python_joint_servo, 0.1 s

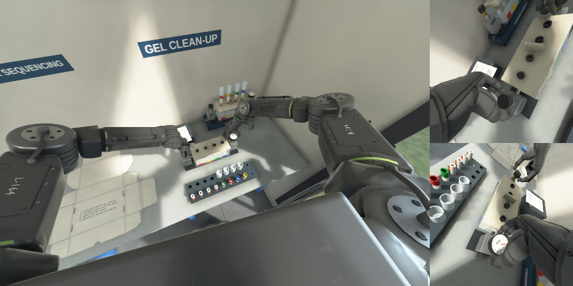R joints 74 39 -108 69 108 -48 -61, 539 -224 913, -4 -28 -96, 15 95 -28, 44, tips 12 11 105, 20 67 106, 5 67 105, -8 34 56, -18 33 50. L joints 80 20 -118 87 57 -49 71, 503 43 914, -27 8 -96, -92 26 28, 31, tips 13 -17 105, 20 -62 106, 5 -61 105, -8 -34 55, -18 -33 49. Torso joints 875. Base. Head -14 56. Camera 124 -18 1533, 54 -13 -83, -24 -97 0
right.servo_j([1.299, 0.680, -1.878, 1.212, 1.887, -0.835, -1.056])
right.gripper.move(0.044)
right.move_thumb(0.012, 0.011, 0.105)
right.move_index(0.020, 0.067, 0.106)
right.move_middle(0.005, 0.067, 0.105)
right.move_ring(-0.008, 0.034, 0.056)
right.move_little(-0.018, 0.033, 0.050)
left.servo_j([1.393, 0.354, -2.062, 1.526, 0.997, -0.855, 1.235])
left.gripper.move(0.031)
left.move_thumb(0.013, -0.017, 0.105)
left.move_index(0.020, -0.062, 0.106)
left.move_middle(0.005, -0.061, 0.105)
left.move_ring(-0.008, -0.034, 0.055)
left.move_little(-0.018, -0.033, 0.049)
torso.move(0.875)
base.move(0.000, 0.000, 0.000)
head.move(-0.244, 0.978)

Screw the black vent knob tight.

right.servo_j([1.279, 0.590, -1.835, 1.070, 1.960, -1.091, -1.702])
right.move_thumb(0.012, 0.010, 0.105)
left.servo_j([1.341, 0.313, -1.991, 1.514, 0.943, -1.137, 1.826])
left.gripper.move(0.032)
left.move_index(0.020, -0.061, 0.106)
left.move_little(-0.018, -0.033, 0.050)
